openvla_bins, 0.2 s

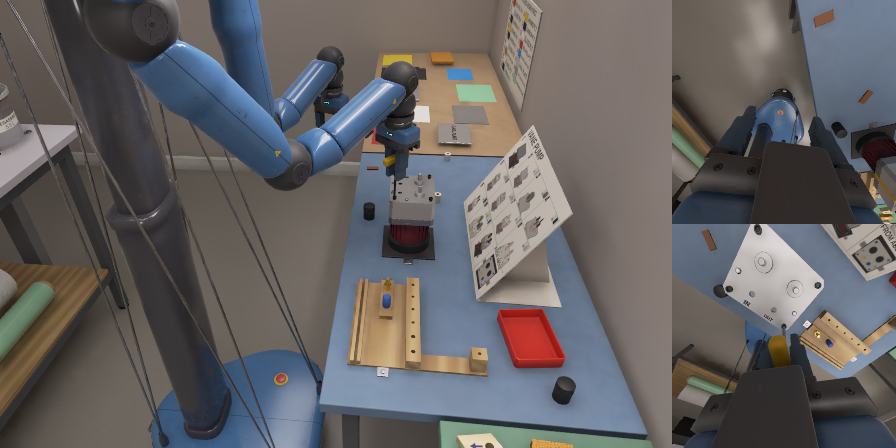R 142 -123 1149, 3 81 59, 65 43 -63, 19. L -10 -278 1488, 2 81 58, 83 31 -47, 77. Base. Camera 1650, -3 -81 -59

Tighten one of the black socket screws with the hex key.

128 128 128 126 55 75 1 128 128 128 128 128 128 210 128 128 128
